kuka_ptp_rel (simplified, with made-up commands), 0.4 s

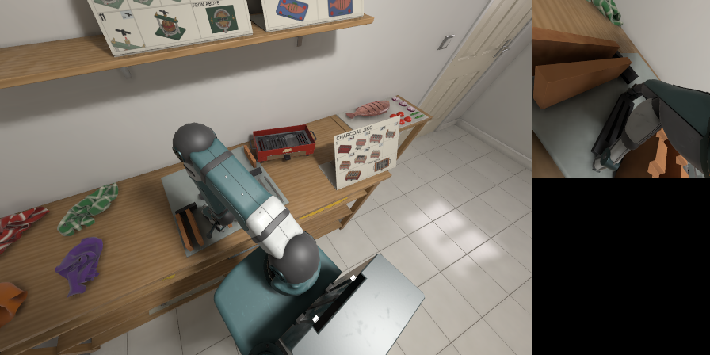R joints -9 59 129 -47 0, 471 80 17, 3 1 -100, 99 15 3, 96, tips 16 -23 117, 21 114 119, 4 114 121. Torso joints 793. Base. Head -38 53. Camera -2 127 896, 47 -37 -80, -62 -79 0

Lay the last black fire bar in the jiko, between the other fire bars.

PTP_REL {A1 0.08, A2 -1.08, A3 0.74, A4 0.32, A5 -0.06}
